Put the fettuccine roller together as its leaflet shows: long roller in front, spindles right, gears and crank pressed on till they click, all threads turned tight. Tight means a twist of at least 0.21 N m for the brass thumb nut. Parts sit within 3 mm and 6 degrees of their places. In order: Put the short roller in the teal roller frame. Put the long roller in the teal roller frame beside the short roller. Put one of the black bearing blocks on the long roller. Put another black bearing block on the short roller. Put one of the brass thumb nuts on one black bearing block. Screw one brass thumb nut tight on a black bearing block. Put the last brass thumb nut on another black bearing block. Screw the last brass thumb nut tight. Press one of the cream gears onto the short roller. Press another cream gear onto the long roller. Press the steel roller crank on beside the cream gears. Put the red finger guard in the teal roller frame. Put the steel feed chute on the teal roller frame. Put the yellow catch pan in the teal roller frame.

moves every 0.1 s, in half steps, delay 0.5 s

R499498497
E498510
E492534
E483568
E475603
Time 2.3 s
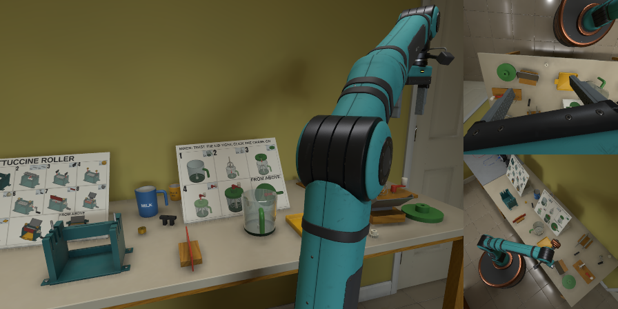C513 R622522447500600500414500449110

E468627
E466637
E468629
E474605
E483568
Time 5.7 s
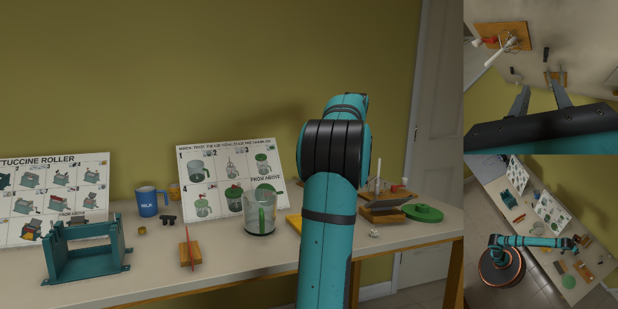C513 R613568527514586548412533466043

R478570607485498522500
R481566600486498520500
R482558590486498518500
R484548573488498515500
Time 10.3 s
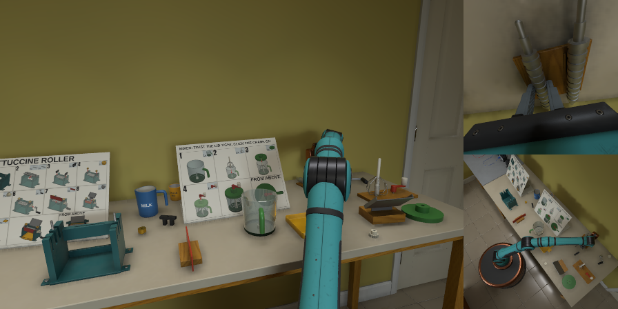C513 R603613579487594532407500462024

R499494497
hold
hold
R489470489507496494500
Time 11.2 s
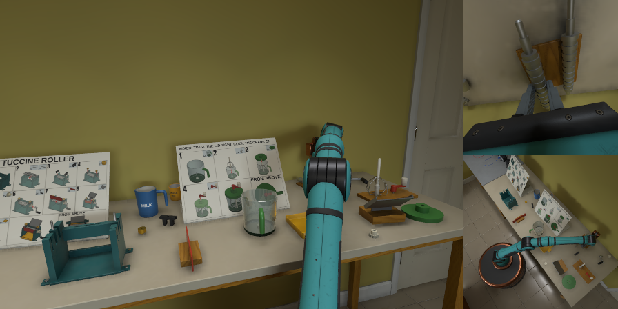C513 R603606579487594532407500462024

R445370458535486468500
R441368457536486468500
R438370455534486468500
R433374451534484470500
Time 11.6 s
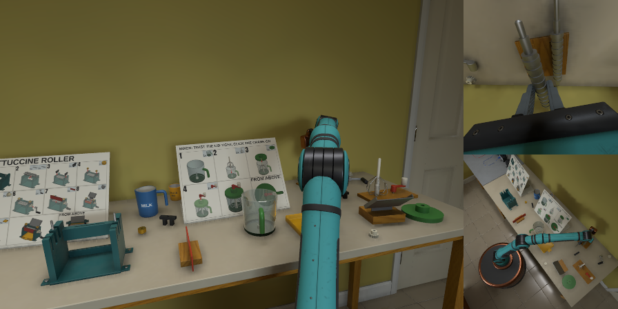C513 R595589574498589545411519458024

R426382447530484473500
R417392440527484476500
R407408433523482481500
R399424427518482485500
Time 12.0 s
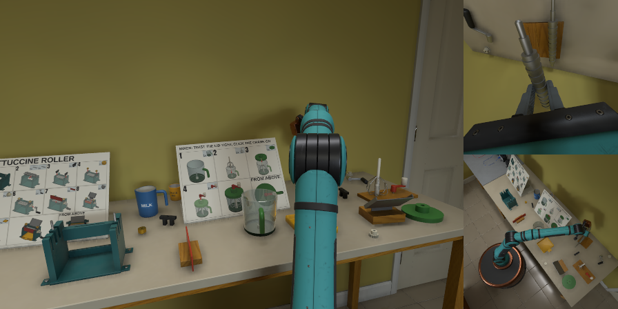C513 R586569568508578562421543457024

R391442422513480489500
R386458418509480494500
R382474414504480498500
R380486413502480501500
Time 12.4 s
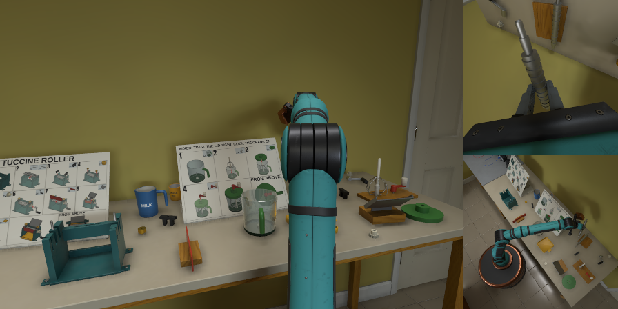C513 R573551559513565575432561459024

R379494412499480502500
R378496412498480503500
R380496410497480503500
R381496411496480504500
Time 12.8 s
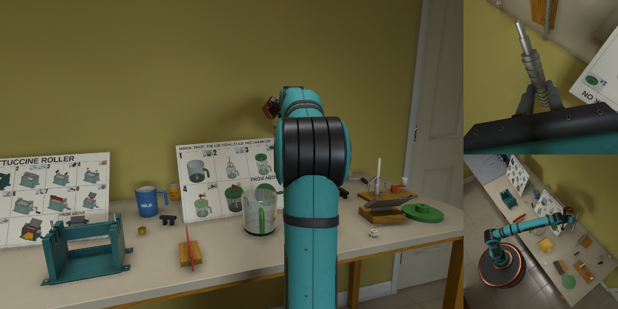C513 R557544548508560580440567456024

R381498411497478503500
R379498412497478503500
R379498411497480503500
R377496411497480503500
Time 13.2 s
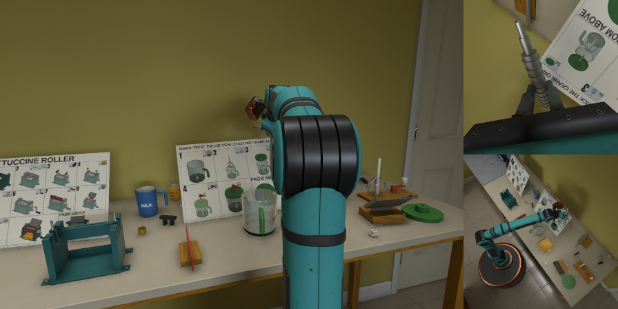C513 R537543534499560580445566450024

R380496410495480504500
R379496413495480504500
R380498410495480504500
R377496410497478502500
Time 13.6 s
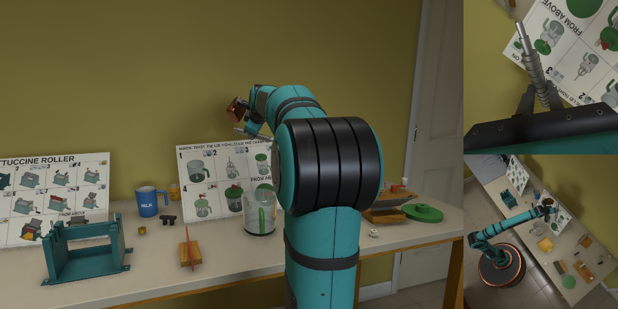C513 R517543519489561578450565442024

R379498410498478504500
R380496410498478504500
R381498412498480504500
R380496411496480502500
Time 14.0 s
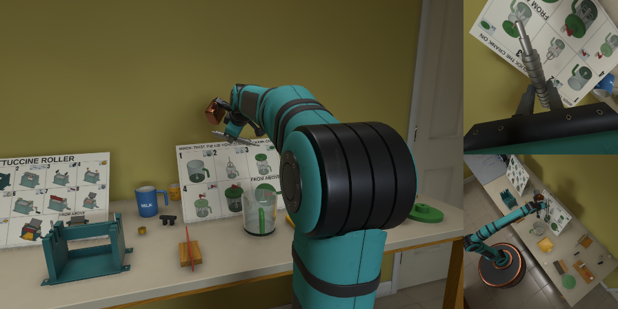C513 R494543503478563575457563435024

R380498411496480502500
R379496410495478504500
R381498411497478503500
R381496411497480503500
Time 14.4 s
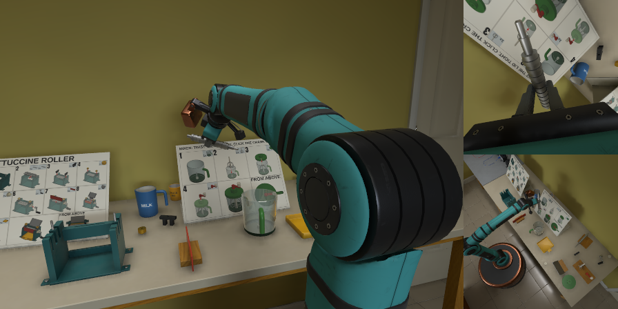C513 R474543489469563571464561430024

R380500411497480503500
R380502411498480501500
R381510412502478499500
R383518413505478494500
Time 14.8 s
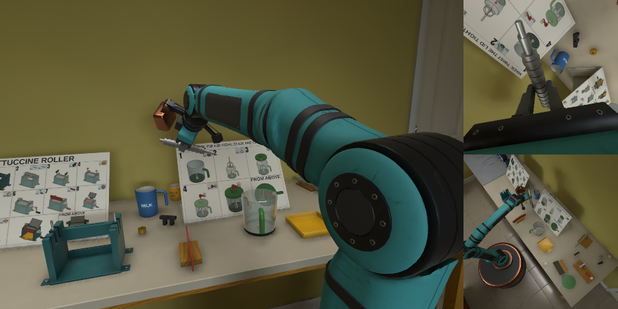C513 R457543476462564567471560426024

R386528416510476491500
R387538416514476489500
R390546420518476485500
R395552423520478483500
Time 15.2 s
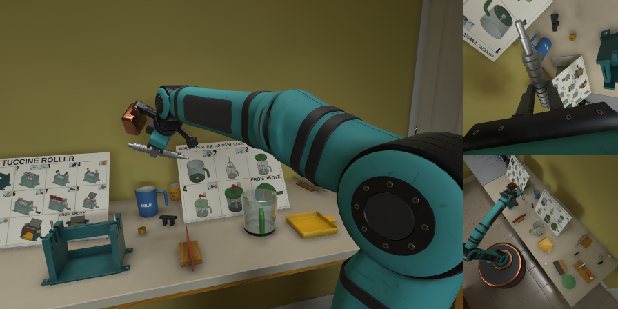C513 R435544460453564561480559422024

R402554429521480482500
R413552436520480484500
R428544444516484486500
R442536455515486489500
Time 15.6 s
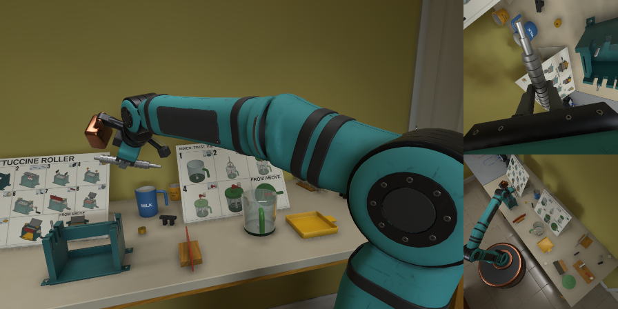C513 R416550446450563559494566425024

R458524468511490491500
R473514479
R488504487503496496500
R497500493
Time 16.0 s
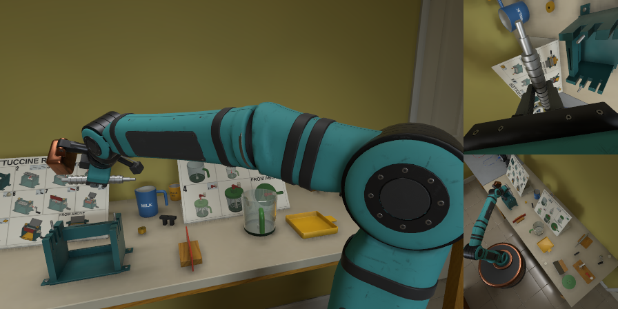C513 R402558436449561561508573432024

hold
hold
hold
hold
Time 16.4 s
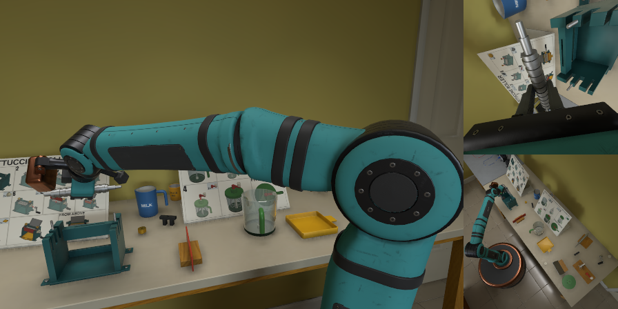C513 R395563431449560561515577437024

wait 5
R504496501
hold
hold
hold
hold
R504520499
R504544499
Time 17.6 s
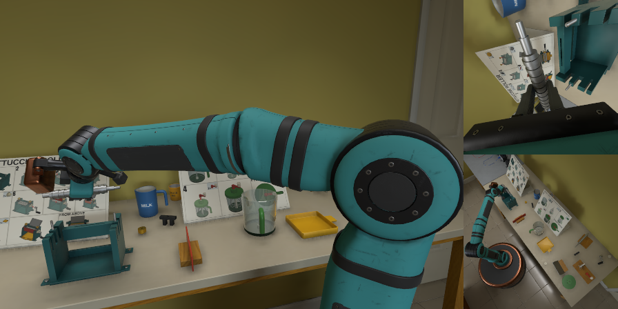C513 R394563431449561561516576437024

R506568500501500502500
R504574499
R506570500
R506560499
R504542499
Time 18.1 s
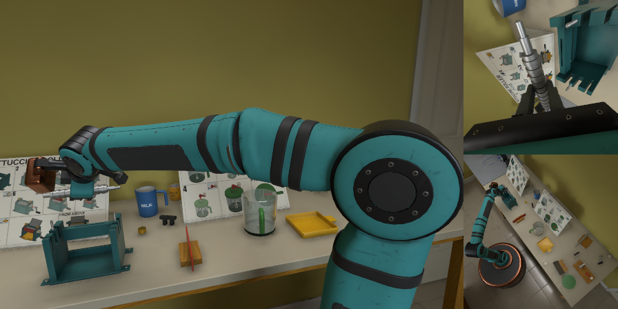C513 R395564431449561561516576437024

R504526499
R502512499
hold
hold
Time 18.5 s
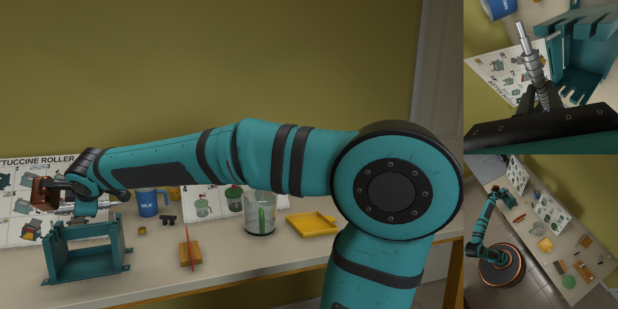C513 R395576431449560562515577438024

hold
hold
hold
hold
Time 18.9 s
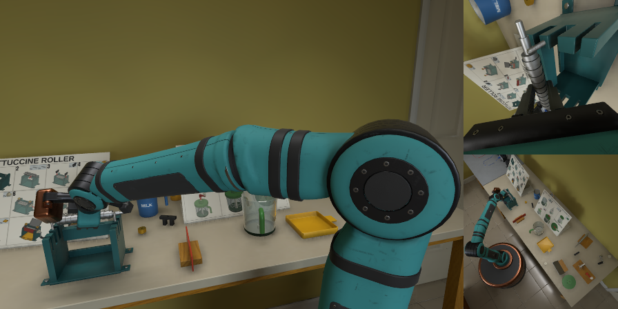C513 R396583431449560561515577438024

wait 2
R503506497
R501516496
R501528496
R500534498
R502538499
R502538499
R502532499
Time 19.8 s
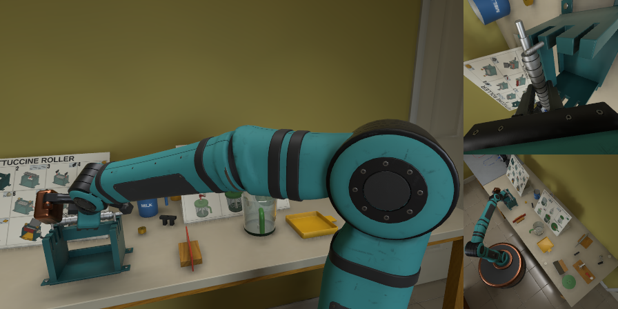C513 R395583431449560561515577438024

R502526499
hold
R502502499500500500500
hold
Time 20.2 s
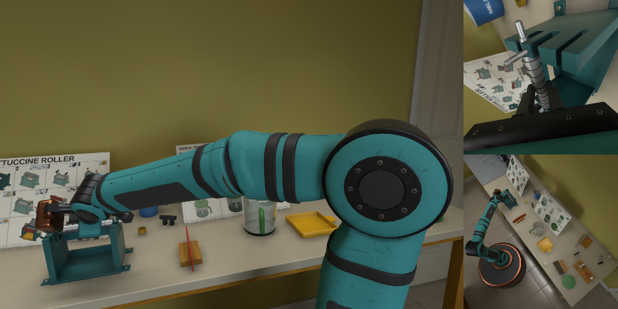C513 R395590431449560561515577438024

hold
hold
R502500499500500500510
R502500499500500500507
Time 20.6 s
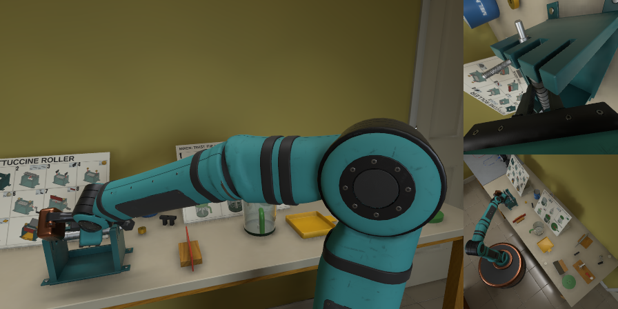C513 R395594431449560562515577438024

hold
hold
R508490492
R520476476
R531462464
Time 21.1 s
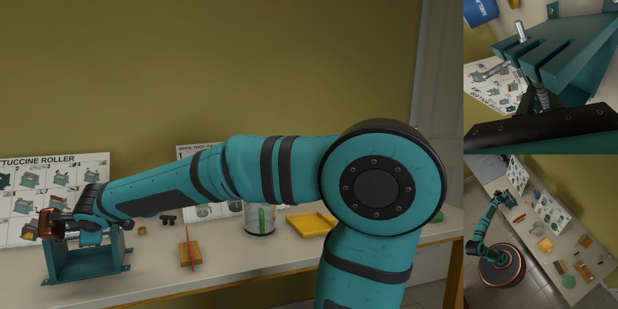C513 R395594431449560561515577438032

R535458459
R528466468
R517480480
hold
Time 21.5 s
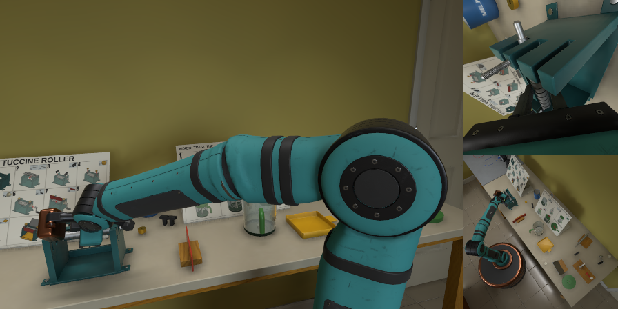C513 R396593430449560561515577438031

hold
hold
R516476510498502501512
R532452522493504502500
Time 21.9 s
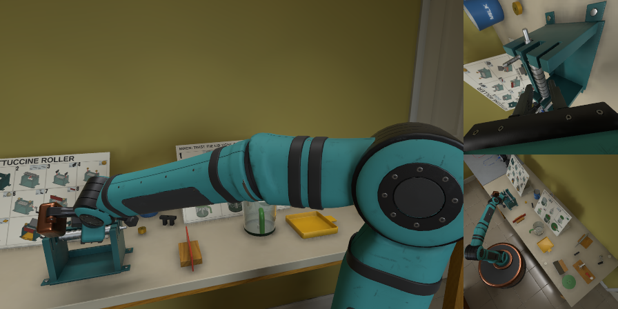C513 R401588424449560561515577438031

R551422537490508506500
R563404547488508508500
R571394553486510509500
R576390555486510510500
R579394559486512510500
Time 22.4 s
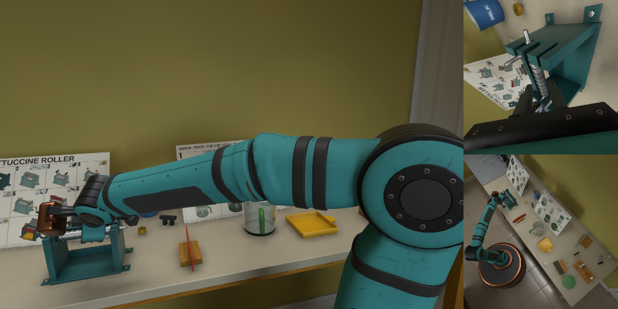C513 R401587424449560561515577438036

R584400563487512509500
R591408569487516509500
R597420572490518508500
R603434579490520506500
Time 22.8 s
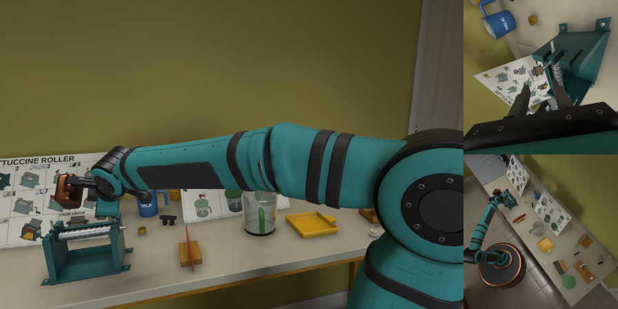C513 R412571433449562559508572431043

R609448583492522504500
R614464587494524502500
R615478589496526502500
R619488591496528501500
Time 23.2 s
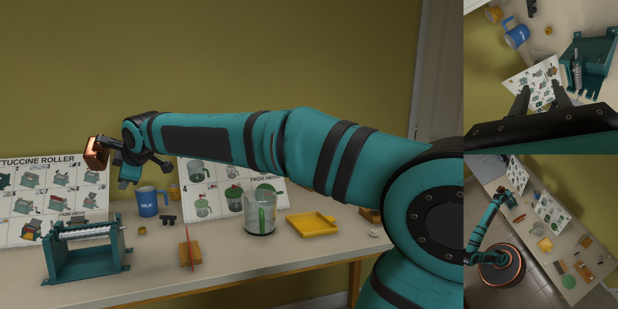C513 R426555444450564557499566425043

R619494591496528501500
R620498591496528501500
R620500591498528500500
R621502592498528501500
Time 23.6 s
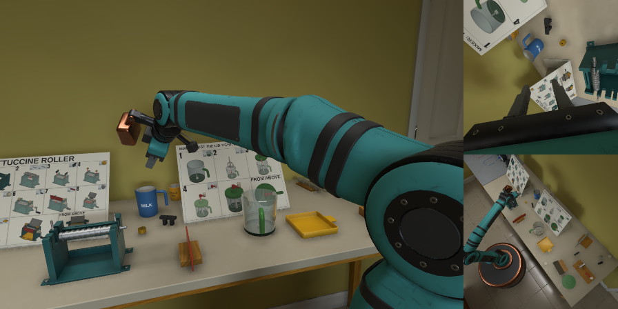C513 R441547456454566559490563423043

R619500591497528499500
R620500591498528501500
R619502591498530501500
R620500592501530502500
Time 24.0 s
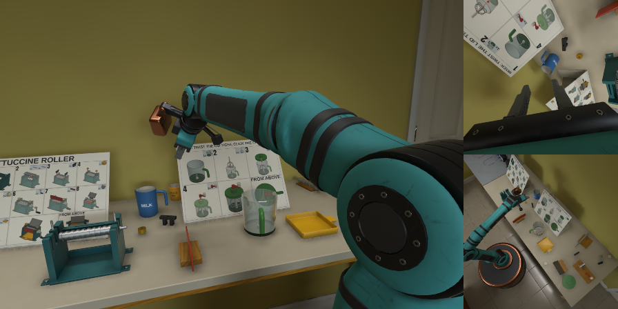C513 R461545471462567564478560423043

R620500591501528502500
R619500590503528501500
R619500590503528501500
R619498591504528502500
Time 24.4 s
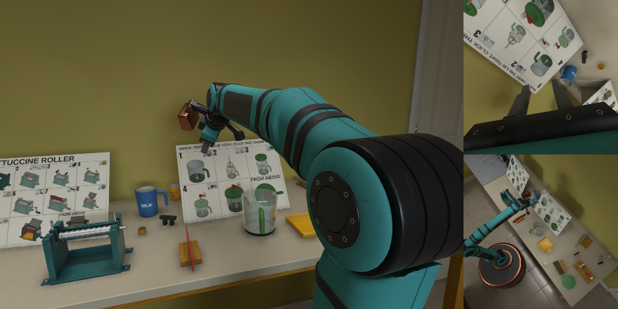C513 R480545486471568567466558426043

R619498591507528502500
R619498591508528504500
R619498590508528503500
R618498591507526504500
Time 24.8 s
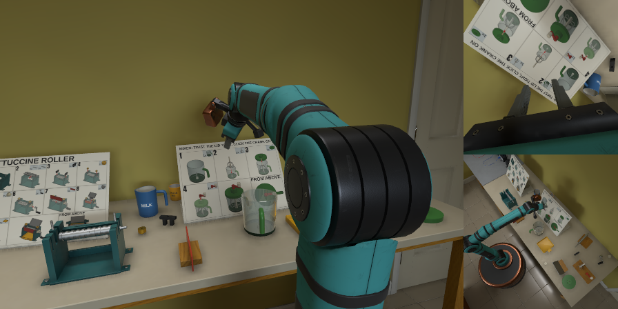C513 R502545503482568572452558434043

R618498590507526504500
R618502589507526504500
R618506589505528504500
R614516588501526506500
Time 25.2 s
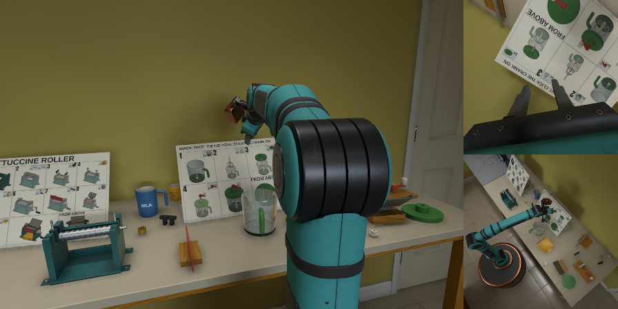C513 R520545517491566575443558442043

R612528585496524510500
R608548581490522513500
R602564576483522514500
R593582569479518516500
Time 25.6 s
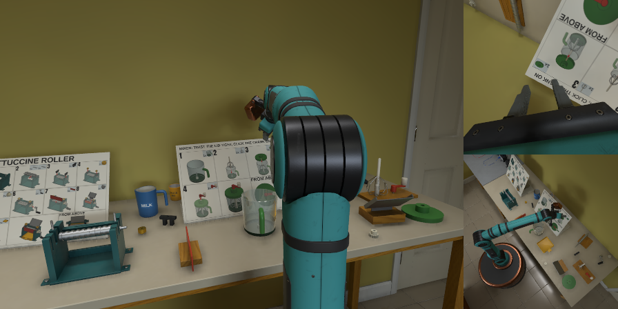C513 R539545532500563578433558453043

R584594560473516520500
R573606551468512523500
R567614545464510526500
R560620542463508525500
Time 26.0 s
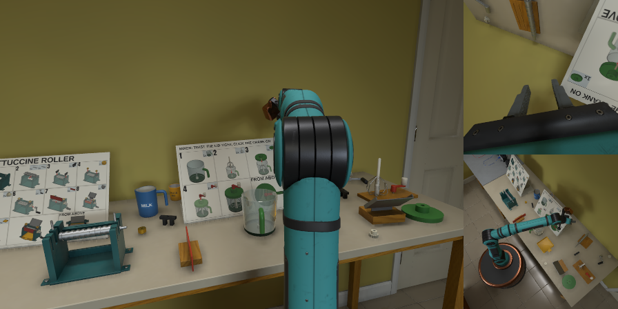C513 R561551548507565575423552462043

R559620539463508525500
R554612537464506523500
R549600532466506522500
R539582526472506520500
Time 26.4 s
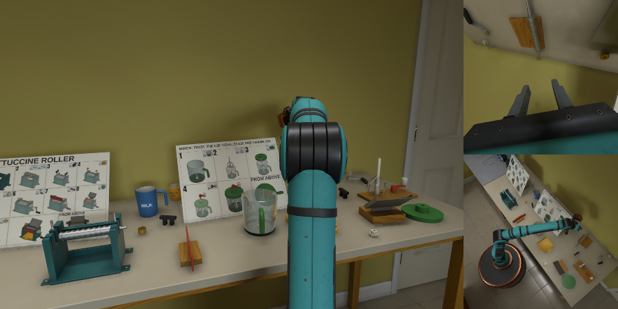C513 R573564557506576565416539463043

R532566521478504516500
R522546514485504511500
R516530509491502507500
R507514503494502504500
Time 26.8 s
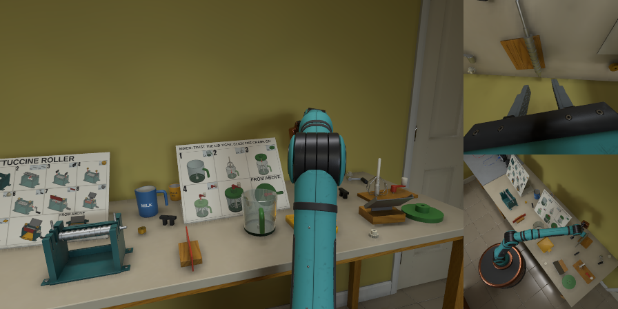C513 R583585565497588547410518461043

hold
hold
hold
hold
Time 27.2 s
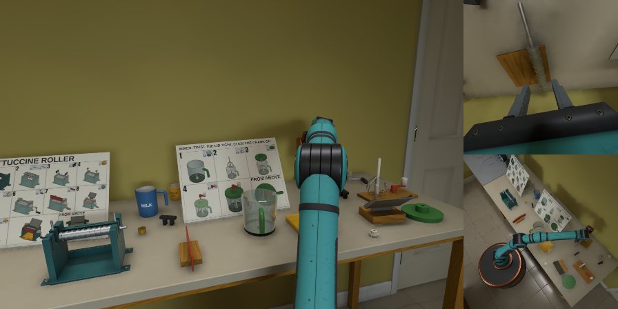C513 R590599569488593533408502462043

hold
hold
hold
hold
